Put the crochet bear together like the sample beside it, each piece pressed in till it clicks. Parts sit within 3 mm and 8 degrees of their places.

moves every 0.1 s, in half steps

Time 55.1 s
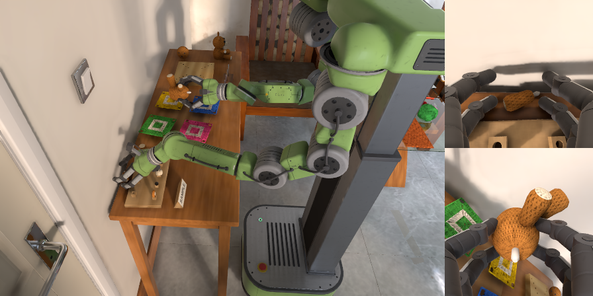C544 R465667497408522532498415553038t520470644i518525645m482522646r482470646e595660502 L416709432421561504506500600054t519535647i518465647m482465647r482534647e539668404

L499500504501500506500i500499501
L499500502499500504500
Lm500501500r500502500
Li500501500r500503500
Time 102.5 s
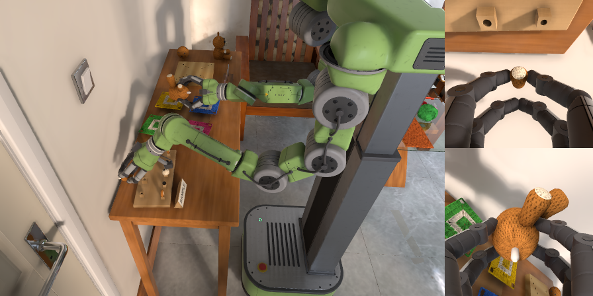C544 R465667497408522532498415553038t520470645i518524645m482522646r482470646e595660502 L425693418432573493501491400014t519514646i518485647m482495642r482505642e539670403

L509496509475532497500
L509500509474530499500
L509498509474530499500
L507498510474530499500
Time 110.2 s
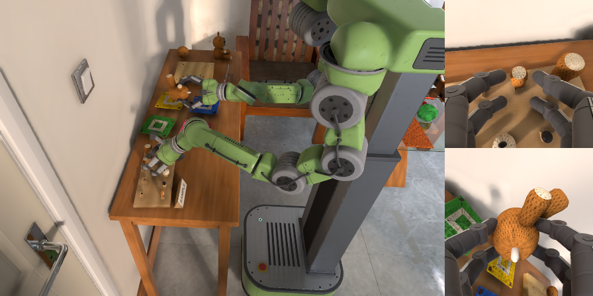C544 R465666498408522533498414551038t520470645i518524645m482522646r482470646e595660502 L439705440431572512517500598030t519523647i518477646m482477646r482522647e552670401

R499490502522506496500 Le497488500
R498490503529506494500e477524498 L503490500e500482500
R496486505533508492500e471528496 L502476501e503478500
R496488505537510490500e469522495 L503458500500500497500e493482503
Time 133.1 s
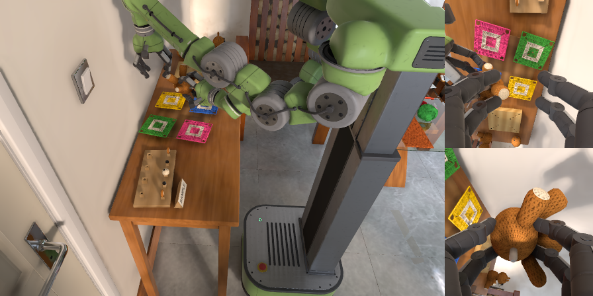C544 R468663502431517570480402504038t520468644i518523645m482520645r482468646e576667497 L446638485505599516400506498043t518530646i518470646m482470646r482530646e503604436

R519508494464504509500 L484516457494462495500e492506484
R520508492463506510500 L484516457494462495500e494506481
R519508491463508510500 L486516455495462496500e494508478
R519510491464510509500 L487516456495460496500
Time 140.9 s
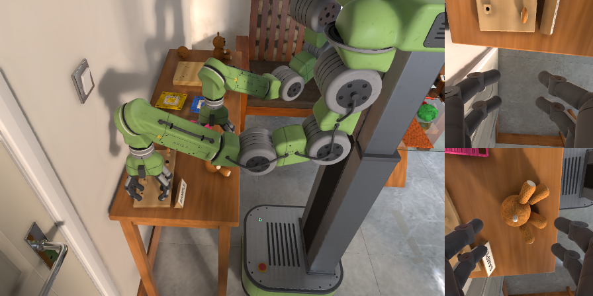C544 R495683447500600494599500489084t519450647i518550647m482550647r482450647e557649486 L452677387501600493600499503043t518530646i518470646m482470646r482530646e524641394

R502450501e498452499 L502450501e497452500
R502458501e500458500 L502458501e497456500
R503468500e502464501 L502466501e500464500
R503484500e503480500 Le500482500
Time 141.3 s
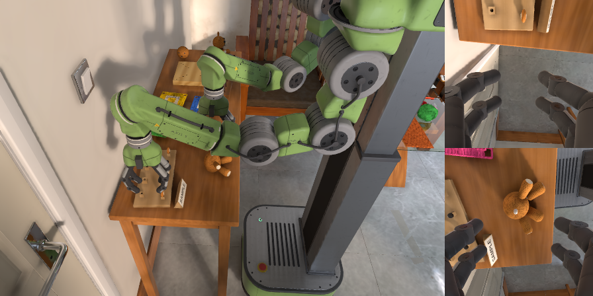C544 R495673446500600494599499489084t519450647i518550647m482550647r482450647e557640486 L452667387501600493600499503043t518530646i518470646m482470646r482530646e524632394

Re502494501
hold
hold
R502498501
B500496500
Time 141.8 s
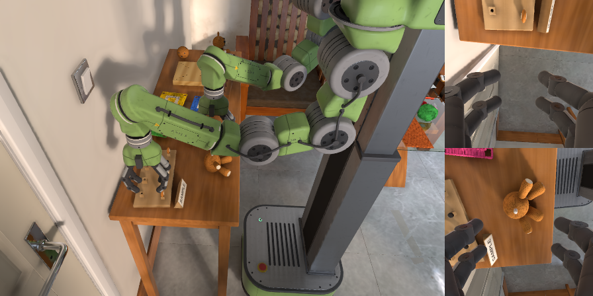C544 R495673446500600494599499489084t519450647i518550647m482550647r482450647e558639486 L452668387501600493600499503043t518530646i518470646m482470646r482530646e524632394

B500489500
B501479500
B501469500
B501460500
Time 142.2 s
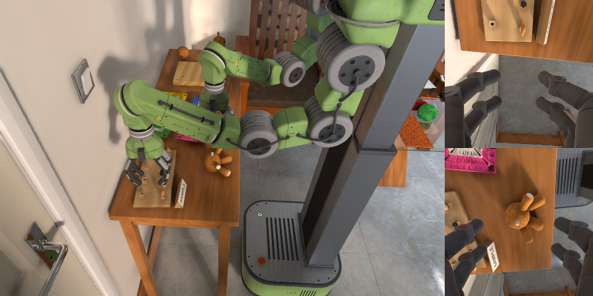C544 R495673455500600494599499489084t519450647i518550647m482550647r482450647e558639494 L452668396501600494600499503043t518530646i518470646m482470646r482530646e524631401

B501452500
B502446500
B502441500
B502437500
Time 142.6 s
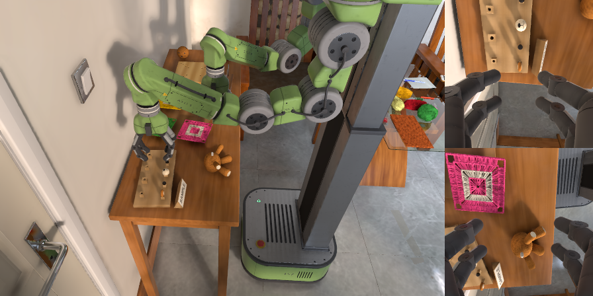C544 R495673479500600494599499489084t519450647i518550647m482550647r482450647e558639516 L453668420501600493600499503043t518530646i518470646m482470646r482530646e524631423

B502433500
B502431500
L502496504 B502431500
B502432500
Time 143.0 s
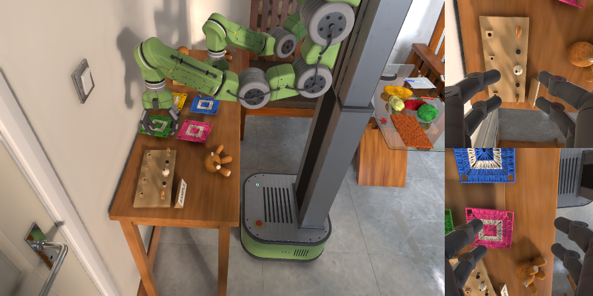C544 R496673508500600494599499489084t519450647i518550647m482550647r482450647e558639544 L453667449501600493600499503043t518530646i518470646m482470646r482530646e525631451

B503435500
B502438500
B502443500
B502449500
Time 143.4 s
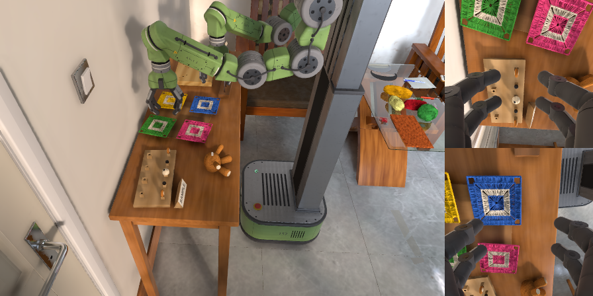C544 R496673533500600494599499489084t519450647i518550647m482550647r482450647e558639570 L453667474501600493600499503043t518530646i518470646m482470646r482530646e525631477

B502457500
B501464500
B500473500
B500482500
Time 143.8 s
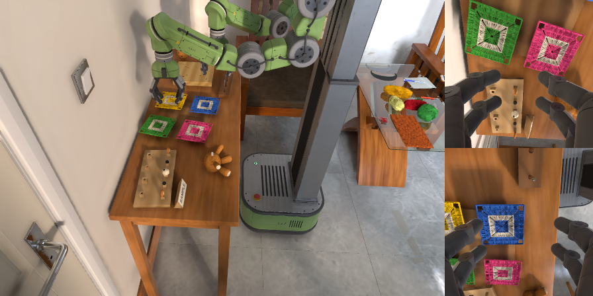C544 R496673548500600493599499489084t519450647i518550647m482550647r482450647e559639586 L453667488501600493600499503043t518530646i518470646m482470646r482530646e525631493

B500492500
hold
hold
R498500506500504500500 Lt500496500i500504500m500504500r500496500 B500500500
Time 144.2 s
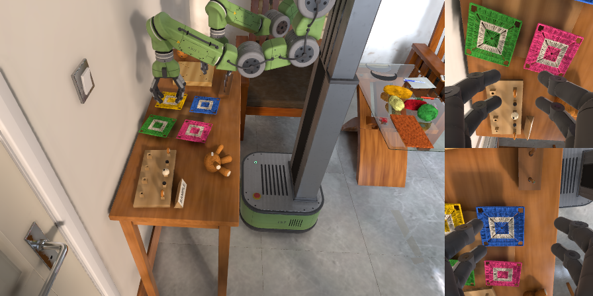C544 R496673548500600494599499488084t519450647i518550647m482550647r482450647e559639588 L453667488501600493600499503043t518529646i518470646m482470646r482530646e525631495

R492500521500508500500 Lt500490500i500510500m500509500r500490500
R485500541500516500500e501488508 Lt500495499i500508499m500508499r500492499e498502499
R478498558500522500500 Lt500479492i500530488m500530488r500470488
R470498572501530498500 Lt500497500i500502500m500502500r500498500
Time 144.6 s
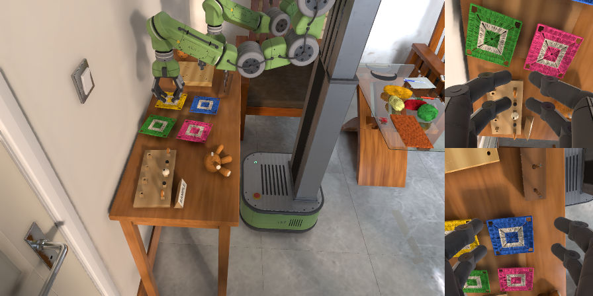C544 R492673557500600494597499476084t519450647i518550647m482550647r482450647e559637589 L453667489501600493600499503007t518513643i518490642m482490641r482510641e525632495

R463500582501536498500 Lt500493498i500510497m500510497r500490497
R460500587503538500500 Lt500507504i500489506m500489506r500511506
R461500588503536500500 Li500493503r500507503
R461498588503536500500
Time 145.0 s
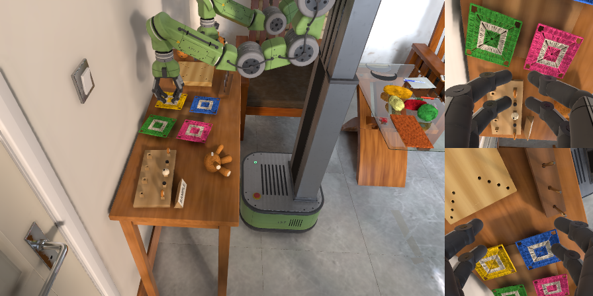C544 R484673575499600495587498451084t519450647i518550647m482550647r482450647e556637592 L453667489501600493600499503020t518518646i518483646m482482646r482517646e525632495

R461498588503538500500 Lm500497501
R461500588503538500500
R461500588503538500500
R461500588503538500500
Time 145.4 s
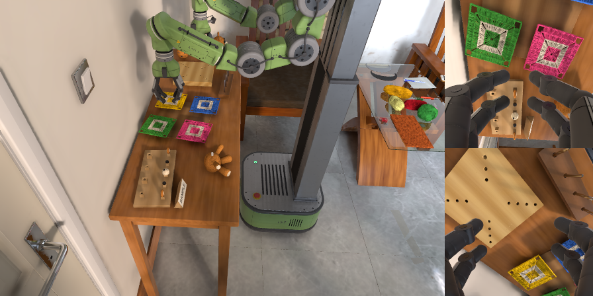C544 R475674594499600496571497429084t519450647i518550647m482550647r482450647e550636595 L453667489501600493600499503022t518519646i518481646m482481647r482519646e525632495

R461498588503538500500
R461498588503536500500
R461498588503536500500
R461500585503536500500
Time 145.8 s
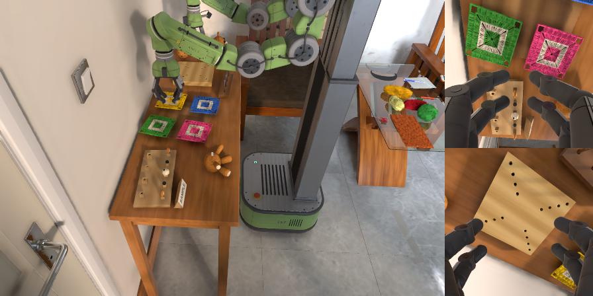C544 R467674612500600497549497413084t519450647i518550647m482550647r482450647e541636600 L453667489501600493600499503022t518519646i518481646m482481647r482519646e525632495

R460500587504538501500
R461498588504538501500
R461498588502538501500
R463498586502536501500
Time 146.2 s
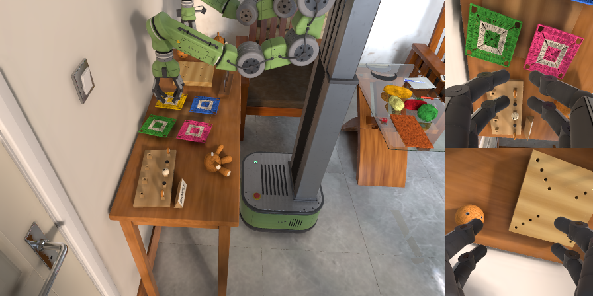C544 R459674631500600498524498403084t519450647i518550647m482550647r482450647e530634608 L453667489501600493600499503022t518519646i518481646m482481647r482519646e525632495

R463498586503536500500
R461498585503536500500
R462502584503536500500
R466508574503532502500
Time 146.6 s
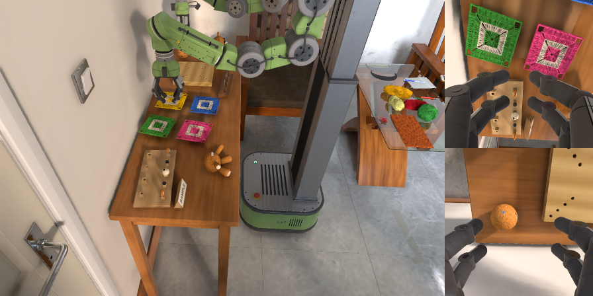C544 R451675649501600499498499400084t519450647i518550647m482550647r482450647e520630618 L453667489501600493600499503022t518519646i518481646m482481647r482519646e525632495

R474514557503526502500
R485520531502516501500
R496520509
R502514497
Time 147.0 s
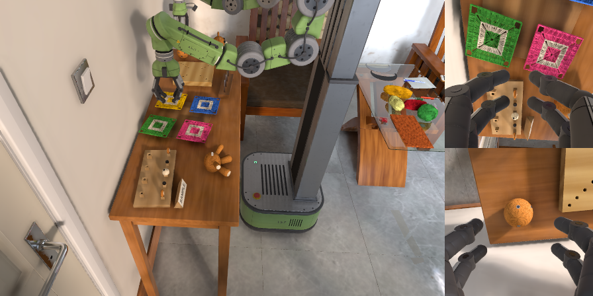C544 R447679655501600499488499401084t519450647i518550647m482550647r482450647e516628622 L453667489501600493600499503022t518519646i518481646m482481647r482519646e525632495

hold
hold
hold
R501508498t500503500i500497500m500498500r500503500
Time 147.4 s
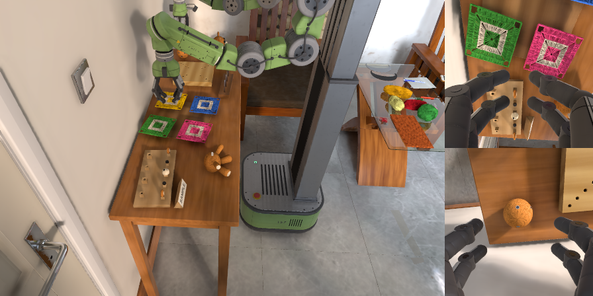C544 R448679655500600500489500401084t519450647i518550647m482550647r482450647e516629622 L453667489501600493600499503022t518519646i518481646m482481647r482519646e525632495

R500522500t500505500i500495500m500496500r500505500
R497544500502500501500i500495500m500495500r500505500
R497564500i500495500m500495500r500505500
R498578499
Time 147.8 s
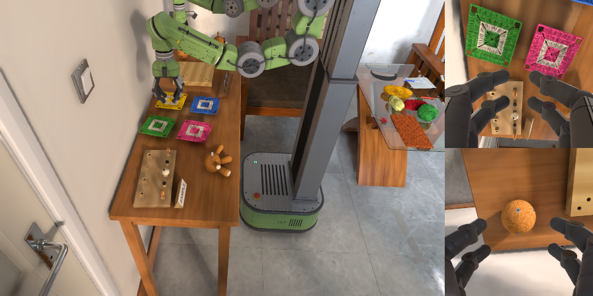C544 R447690655500600500489500401073t519455647i518544647m482544647r482455647e516631622 L453667489501600493600499503022t518519646i518481646m482481647r482519646e525632495

R500584500t500501500
R500576500t500499500i500498500r500502500
R503562500t500510499i500484498m500484498r500516498
R503542500t500502500i500500499m500499500r500501500
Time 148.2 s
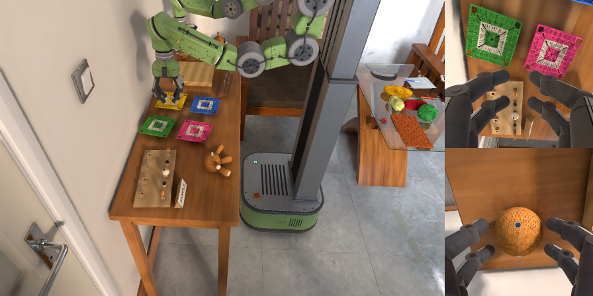C544 R446705655501600500489500401060t519460646i518536646m482536646r482464646e516633622 L453667489501600493600499503022t518519646i518481646m482481647r482519646e525632495

R504526498i500504500r500497500
R503510500r500492501
hold
hold
Rm500501500
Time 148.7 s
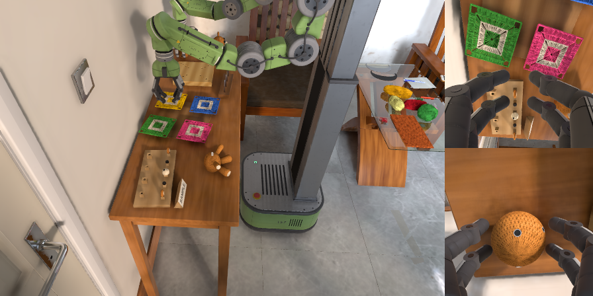C544 R446708655500600500489500401070t519457647i518543646m482542647r482457647e516633622 L453667489501600493600499503022t518519646i518481646m482481647r482519646e525632495

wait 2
Rt500506500i500494500m500494500r500505500
Rt500511500i500489500m500489500r500511500
Rt500512500i500488500m500488500r500512500
Rt500512500i500488500m500488500r500512500
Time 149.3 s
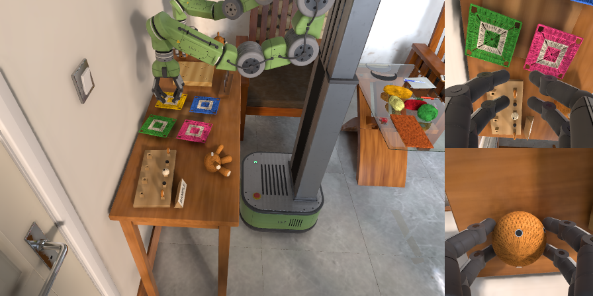C544 R447708655500600500489500401053t519466647i518535647m482534647r482466647e516633622 L453667489501600493600499503022t518519646i518481646m482481647r482519646e525632495

Rt500509498i500487498m500487497r500512497
Rt500528490i500460485m500460484r500539485
Rt499544477i500440464m500441463r500558465
Rt499548472i500437456m500438456r500561458
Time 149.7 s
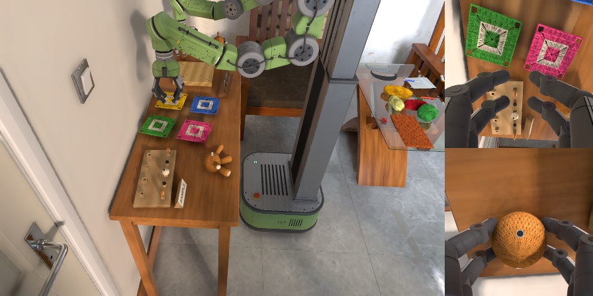C544 R447708655500600500489500401047t519469646i518532646m482532646r482470646e516633622 L453667489501600493600499503022t518519646i518481646m482481647r482519646e525632495

R501492498t499547473i500438457m500439457
R501484498r500559460
R502470497t498545475m500439458r500558460
R504454498
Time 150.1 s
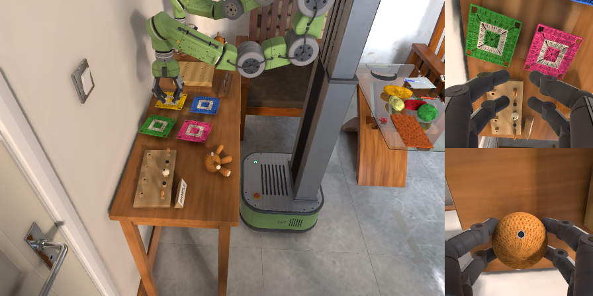C544 R446704655500600501489500401046t520470645i518532646m482532646r482470645e516634622 L453667489501600493600499503022t518519646i518481646m482481647r482519646e525632495

R504436491499496502500
R505424476498488503500
R505426452496478505500
R507440431494470505500
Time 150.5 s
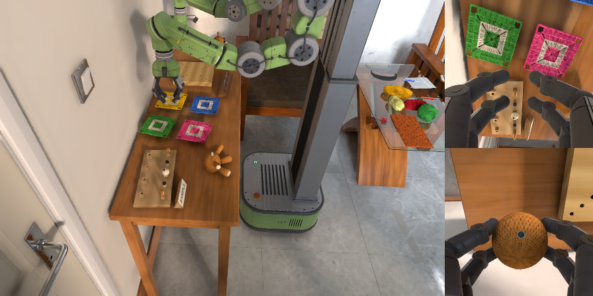C544 R447690649497600499499499400046t519470645i518532646m482532646r482470645e519635619 L453667489501600493600499503022t518519646i518481646m482481647r482519646e525632495

R508458417493464507500
R509468413491462509500
R509474413491462509500
R509476413491462509500
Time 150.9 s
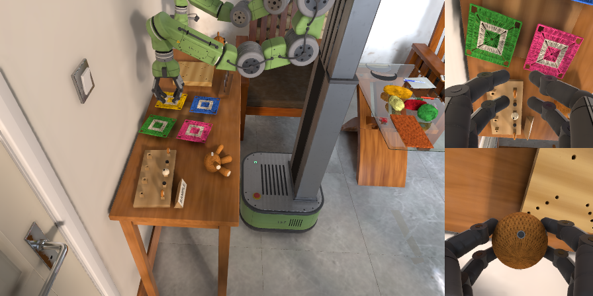C544 R448683631492599492526495404046t519470645i518532646m482532646r482470645e524638612 L453667489501600493600499503022t518519646i518481646m482481647r482519646e525632495

R509476413491460509500
R508476414491460509500
R508476414491462509500
R509476415491462509500
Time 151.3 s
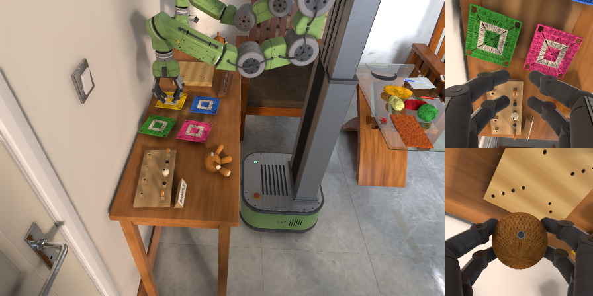C544 R449679613488598484552492415046t519470645i518532646m482532646r482470645e528640606 L453667489501600493600499503022t518519646i518481646m482481647r482519646e525632495

R509476415491462509500
R506476416491462509500
R506476416491462509500
R506474416491462509500
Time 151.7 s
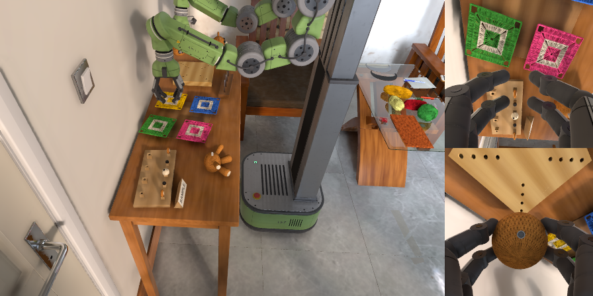C544 R450674595488596476574492433046t519470645i518532646m482532646r482470645e529640601 L453667489501600493600499503022t518519646i518481646m482481647r482519646e525632495

R509476415491462509500
R508474417491462509500
R508474417491462509500
R508476414491462509500
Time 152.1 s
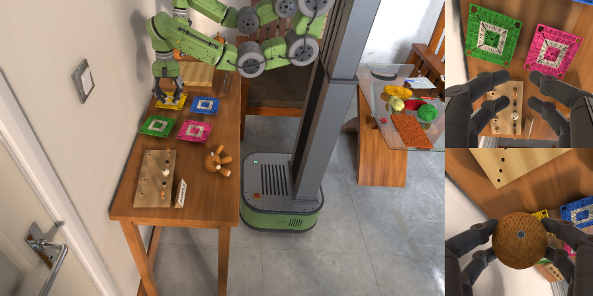C544 R451669577490594467590494456046t519470645i518532646m482532646r482470645e529639597 L453667489501600493600499503022t518519646i518481646m482481647r482519646e525632495

R506478420491464509500
R507478429491468509500
R505482445494476505500
R504488464495484504500
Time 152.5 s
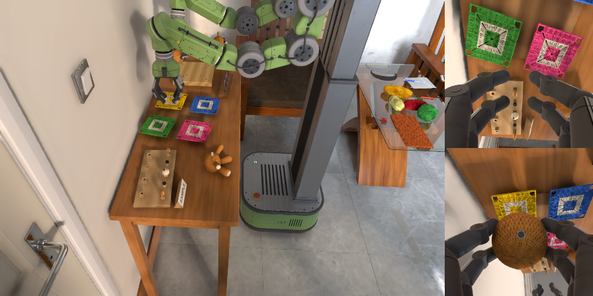C544 R452665563493592461597497476046t519470645i518532646m482532645r482470645e528638592 L453667489501600493600499503022t518519646i518481646m482481647r482519646e525632495

R503494482498492503500
R504496495499496502500
hold
hold
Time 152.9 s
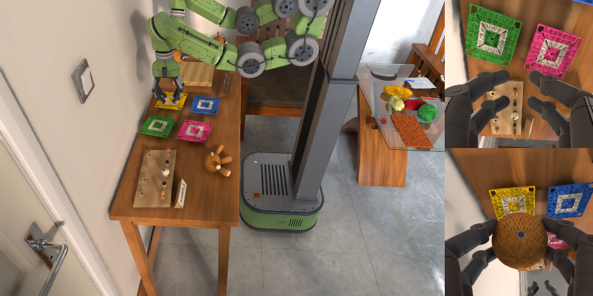C544 R452665562493592460598498479046t519470645i518532646m482532645r482470645e527637592 L453667489501600493600499503022t518519646i518481646m482481647r482519646e525632495

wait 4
R503498502
hold
hold
hold
B500502500
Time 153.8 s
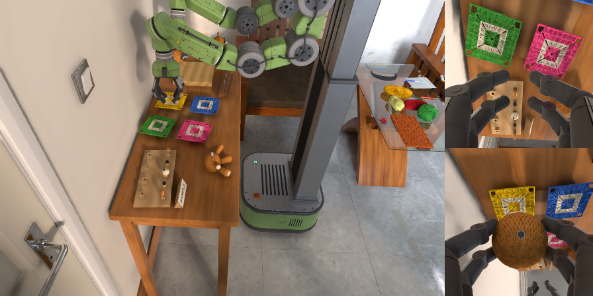C544 R452665562493592460598498479046t519470645i518532646m482532645r482470645e527637592 L453667489501600493600499503022t518519646i518481646m482481647r482519646e525632495

B499511500
B498523500
R502498494 B498535500
B497545500
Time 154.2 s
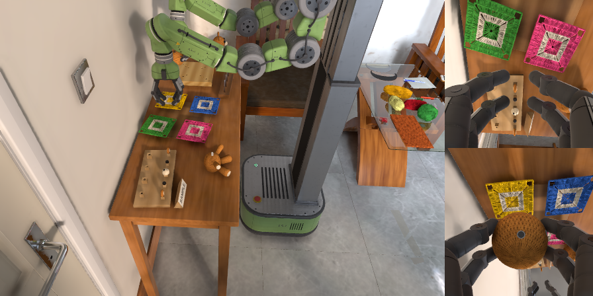C544 R452665555493591460598498479046t519470645i518532646m482532645r482470645e527637584 L453667482501600492600499503022t518519646i518481646m482481647r482519646e526632487

B496554500
B496559500
B496560500
B496559500
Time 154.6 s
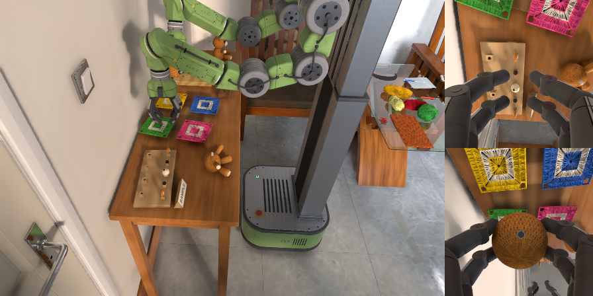C544 R453665530493592460598498479046t519470645i518532646m482532646r482470645e528637560 L454667457501600493600499503022t518519646i518481646m482481647r482519646e526632463

B496556500
B496550500
B497541500
B498530500
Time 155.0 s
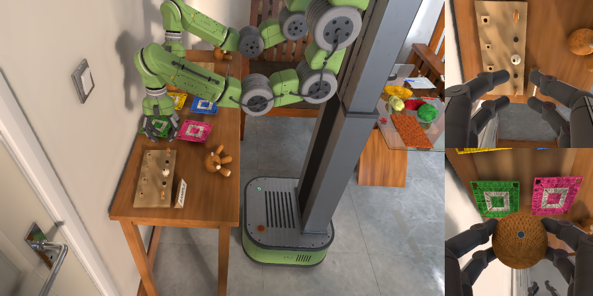C544 R453665508493592461598498479046t519470645i518532646m482532646r482470645e529637539 L455668435501600493600499503022t518519646i518481646m482481647r482519646e527632442

B499518501
hold
hold
hold
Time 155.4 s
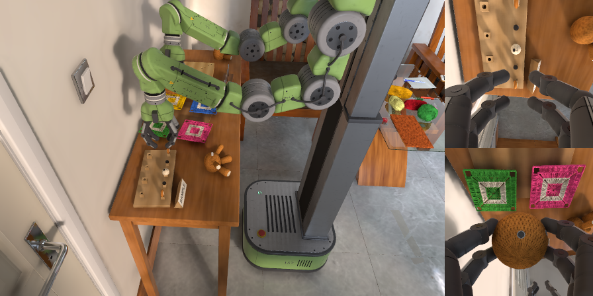C544 R453665504493592460598498479046t519470645i518532646m482532645r482470645e529637535 L455667431501600493600499503022t518519646i518481646m482481647r482519646e527632438

Rt499545475i501439457m501439459r501558461
hold
hold
hold
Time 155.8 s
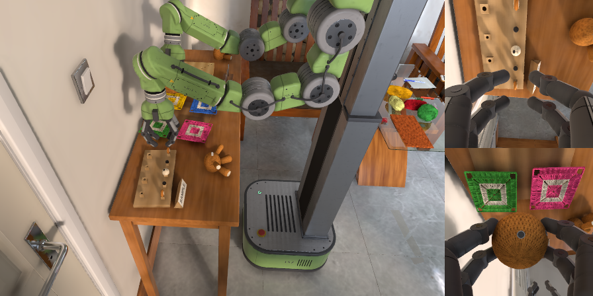C544 R453665504493592460598498479046t520470645i518532646m482532646r482470645e529637535 L455667431501600493600499503022t518519646i518481646m482481647r482519646e527632438

hold
hold
L502504497
L502514487
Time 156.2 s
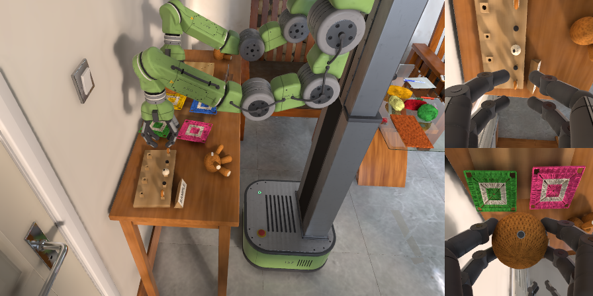C544 R453665504493592460598498479046t520470645i518532646m482532646r482470645e529637534 L455667431501600493600499503022t518519646i518481646m482481647r482519646e527632437

L501530471e501514491
L500546458e505514486
Re497498500 L499562447e506522482
L499570440
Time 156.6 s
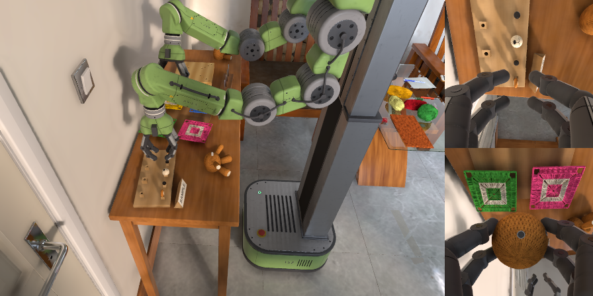C544 R453665504493592460598498479046t520470645i518532646m482532646r482470645e529637534 L454677423501600493600499503022t518519646i518481646m482481647r482519646e528635435

L499566447499500502500
L498556459
L502542477
L501526491
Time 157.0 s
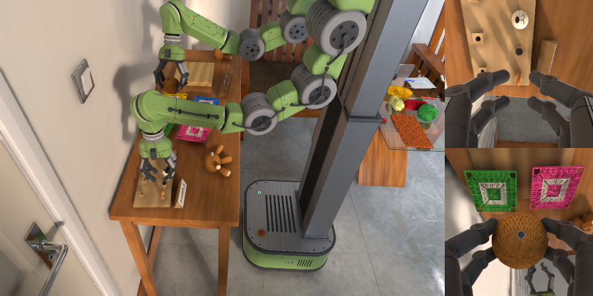C544 R453665504493592460598498479046t520470645i518532646m482532646r482470645e529637534 L453689414501600493600499503022t518519646i518481646m482481647r482519646e528641432

L503512500
hold
L503498502
hold
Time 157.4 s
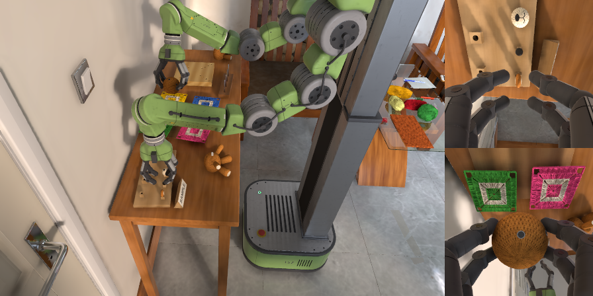C544 R453665504493592460598498479046t520470645i518532646m482532646r482470645e529637534 L454691414501600493600500503022t518519646i518481646m482481647r482519646e528641432

hold
Ri501439457m501439459r501558462
Ri501439457m501439459r501558462 L503504500
Ri501439457m501439459r501558462 L503512500
Ri501439457m501439459r501558461 L502524501
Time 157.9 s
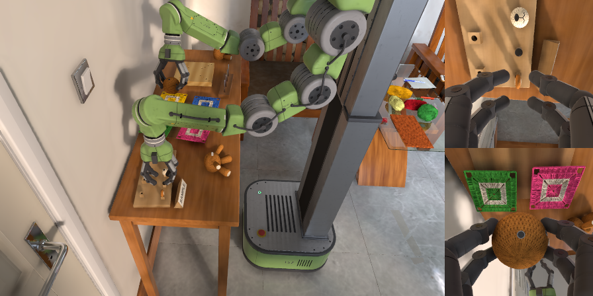C544 R453665504493592460598498479046t520470645i518532646m482532646r482470645e529637534 L454693414501600493600499503022t518519646i518481646m482481647r482519646e529642432

Ri501439457m501439459r501558462 L500540500
Ri501439457m501439459r501558462 L500548500
Ri501439457m501439459r501558462 L501546498500500503500
Ri501439457m501439459r501558462 L503536500
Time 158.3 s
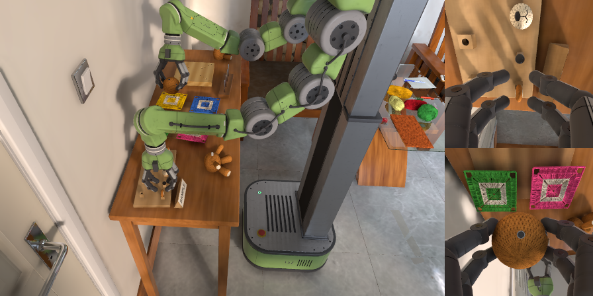C544 R453665504493592460598498479046t520470645i518532646m482532646r482470645e529637534 L453702414501600493600500503022t518519646i518481646m482481647r482519646e529645432

Ri501439457m501439459r501558462 L503524500
Ri501439456m501439458r501558461 L502512501
Ri501439456m501439458r502558461
Ri501439457m501439459r502558462
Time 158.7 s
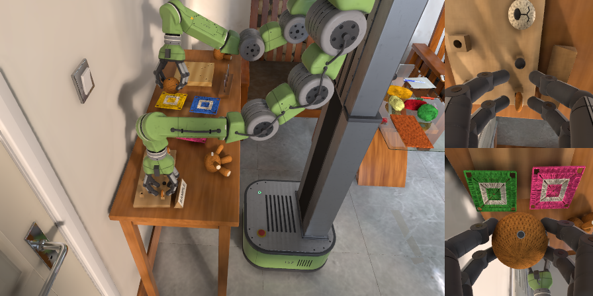C544 R453665504493592460598498479046t520470645i518532646m482532646r482470645e529637534 L453705414500600493600500503022t518519646i518481646m482481647r482519646e530646432

Ri501439457m501439459r502558462
Ri501439457m502439459r502558462
Ri501439456m502439458r502558461 Lt500495500i500504500m500505500r500496500
Ri501439456m502439458r502558461
Ri502439457m502439459r502558462 Lt500495500i500504500m500505500r500496500
Ri502439456m502439459r502558461 Lt500496500i500504500m500505500r500496500
